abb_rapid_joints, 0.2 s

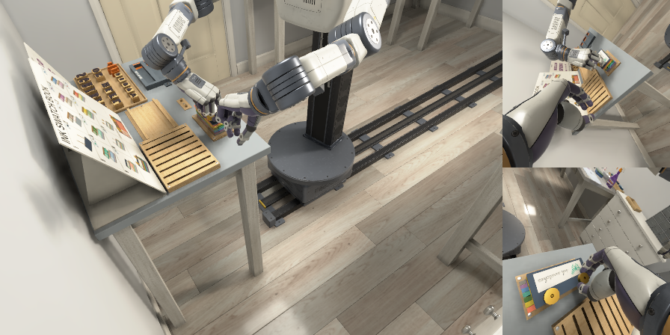R joints 83 1 -83 38 117 -82 -82, 618 52 870, 0 -1 -100, -43 90 -1, 18, tips 15 30 124, 23 62 125, 6 63 125, -10 40 63, -21 39 57. L joints 82 24 -33 26 85 -101 -106, 711 276 977, 27 -17 -95, 23 97 -11, 13, tips 15 -33 125, 24 -60 125, 7 -61 126, -10 -40 66, -21 -39 60. Torso joints 622. Base. Camera 1077 716 1467, -46 -51 -72, -69 72 -6
T_ROB_R: MoveAbsJ [82.6,0.8,-83.5,37.7,116.7,-81.9,-82.3], vmax, fine, tool0;
T_ROB_R: g_MoveTo 18.0;
T_ROB_R: Set_thumb [15.1,29.5,123.8];
T_ROB_R: Set_index [23.5,62.4,125.3];
T_ROB_R: Set_middle [6.4,62.6,124.8];
T_ROB_R: Set_ring [-10.0,40.3,63.1];
T_ROB_R: Set_little [-21.0,39.2,57.1];
T_ROB_L: MoveAbsJ [82.0,23.6,-33.5,26.3,84.8,-100.7,-106.1], vmax, fine, tool0;
T_ROB_L: g_MoveTo 13.2;
T_ROB_L: Set_thumb [14.7,-32.7,124.7];
T_ROB_L: Set_index [24.1,-60.5,125.1];
T_ROB_L: Set_middle [6.5,-61.2,125.6];
T_ROB_L: Set_ring [-9.7,-39.8,66.2];
T_ROB_L: Set_little [-21.2,-38.7,59.9];
Set_torso [621.6];
Set_base [0.0,0.0,0.0];

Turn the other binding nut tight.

T_ROB_R: MoveAbsJ [82.1,10.1,-85.2,56.1,111.9,-66.1,-57.4], vmax, fine, tool0;
T_ROB_R: g_MoveTo 3.1;
T_ROB_R: Set_thumb [16.2,37.8,121.5];
T_ROB_R: Set_index [22.5,56.2,123.6];
T_ROB_R: Set_middle [6.3,57.4,123.0];
T_ROB_R: Set_ring [-10.0,40.4,61.0];
T_ROB_R: Set_little [-20.1,39.2,55.0];
T_ROB_L: MoveAbsJ [82.0,23.6,-33.4,26.3,84.8,-100.7,-106.1], vmax, fine, tool0;
T_ROB_L: g_MoveTo 13.6;
T_ROB_L: Set_thumb [14.7,-32.5,124.7];
T_ROB_L: Set_ring [-9.7,-39.8,66.3];
T_ROB_L: Set_little [-21.0,-38.7,59.9];
Set_base [-0.1,0.1,0.0];
